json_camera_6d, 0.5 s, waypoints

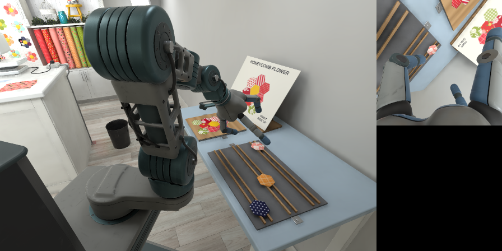R 207 -18 694, 63 41 65, 69 -69 -23, 91, tips 0 -55 158, 124 0 139, 0 55 158, -124 0 139. Base. Camera 526, -4 -85 -52
{"arm": {"position": [0.207, -0.018, 0.694], "rotation": [-0.359, -0.594, 0.720, 0.685, -0.691, -0.229], "gripper": 0.091, "thumb": [0.000, -0.055, 0.158], "index": [0.124, 0.000, 0.139], "middle": [0.000, 0.055, 0.158], "ring": [-0.124, 0.000, 0.139]}, "base": [0.000, 0.000, 0.000]}

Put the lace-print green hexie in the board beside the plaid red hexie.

{"done": true}
